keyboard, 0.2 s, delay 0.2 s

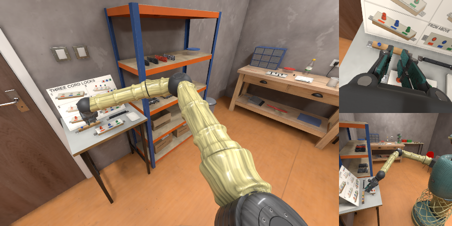R -523 517 668, -45 76 48, 73 0 68, 22. Camera 606, 0 57 82, 100 0 0

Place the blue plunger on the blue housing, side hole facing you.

> a17 f2 w1 e8
